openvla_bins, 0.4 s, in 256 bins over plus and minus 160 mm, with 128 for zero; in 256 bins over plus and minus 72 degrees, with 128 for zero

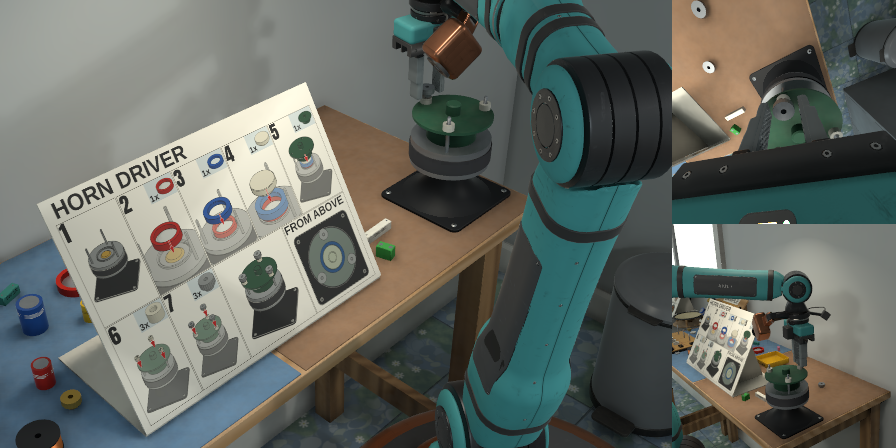R 145 -217 1411, 1 81 58, 83 -33 46, 34. Base. Camera 818, 0 -82 -58

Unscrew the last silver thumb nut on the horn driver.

128 128 128 128 128 128 29 128 128 128
